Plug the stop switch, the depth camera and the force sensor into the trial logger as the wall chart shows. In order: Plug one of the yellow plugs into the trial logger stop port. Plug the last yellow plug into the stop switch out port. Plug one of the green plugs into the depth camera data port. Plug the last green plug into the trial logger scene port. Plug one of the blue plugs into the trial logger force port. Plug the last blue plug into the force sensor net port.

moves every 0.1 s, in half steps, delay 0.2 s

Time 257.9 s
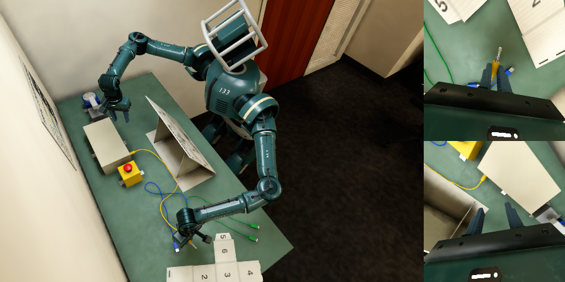C552 R410718445500600500400500502046e424665519 L496763324502600499438500422013e565699350

R489460517500480502500e504486509 L509528504500488502500
R492474510500488500500 L502522500
L500516500500500500500
L498510500
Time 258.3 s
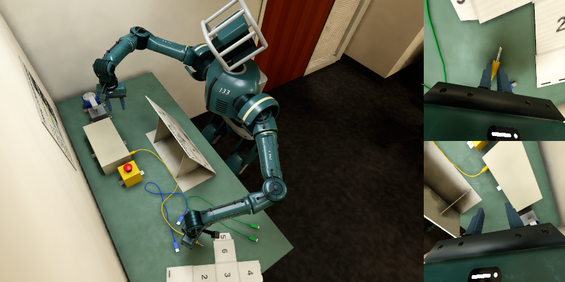C552 R407706449499600500402499478046e425660522 L500770326500600500456500410013e569701350

hold
hold
hold
L500500500500500500518
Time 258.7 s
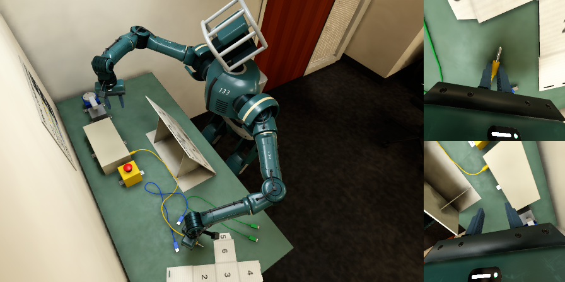C552 R406705450500600500403500476046e425660522 L500772326500600500456500410013e569702350

hold
hold
hold
hold
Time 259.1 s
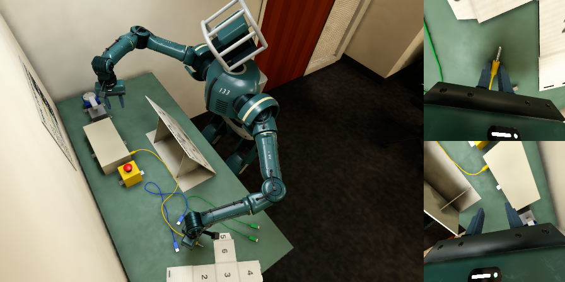C552 R406705450500600500403500476046e425660522 L500772326500600500456500410021e569702350

L500488500
L500468500500504500500
L495460507500516500500
L488466519500534500504
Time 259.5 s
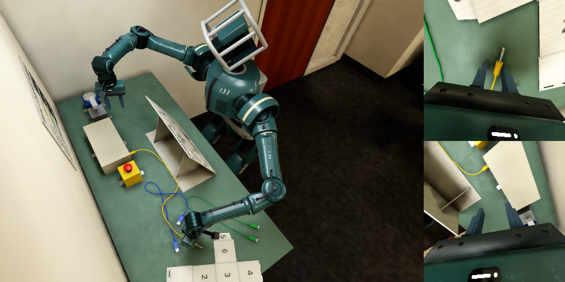C552 R406705450500600500403500476046e425660522 L500771326500600500456500410031e569701350

L483478526500548500500
L482484529500554500504
L482490529500554500500
L482494529500554500500
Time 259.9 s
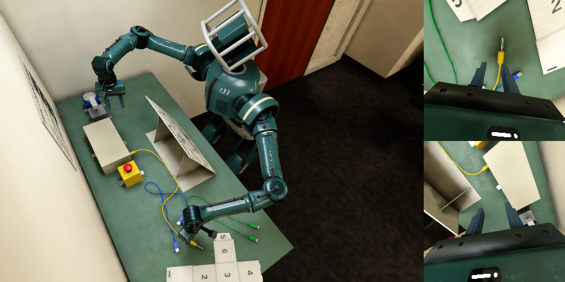C552 R406705450500600500403500476046e425660522 L498764329500600500436500423035e569699350

L483496526500554500500
L483496526500554500504e489492498
L484496528500554500500
L484498528500554500500
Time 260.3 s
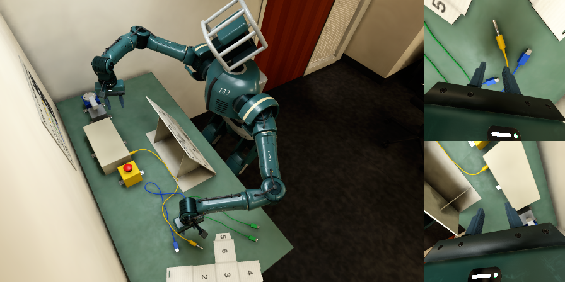C552 R406705450500600500403500476046e425660522 L494762335500600500411500455037e567700350

L484500528500556500500
L484500528500554500504
L482500529500552500500
L480500529500550500500
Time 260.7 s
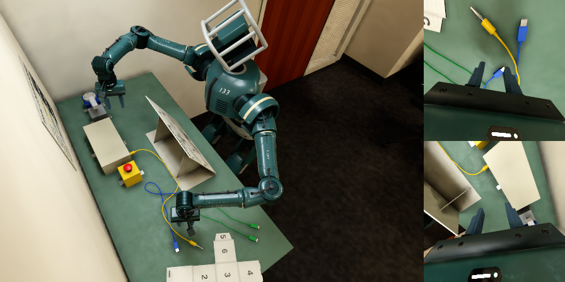C552 R406705450500600500403500476046e425660522 L491762341500600500401500489041e565699350

L482504529500546500500
L485510524500538500500
L489520517500526500500
L495528507500512500500
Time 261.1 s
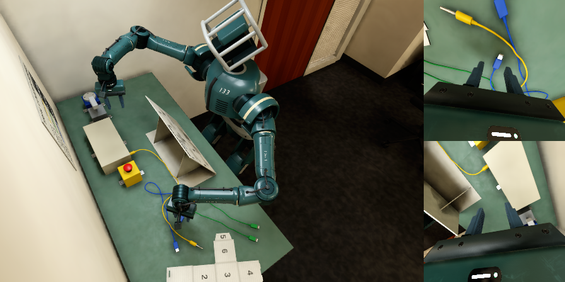C552 R406705450500600500403500476046e425660522 L487762347500600500404500528045e561700350

L500522502
L500510500
hold
hold
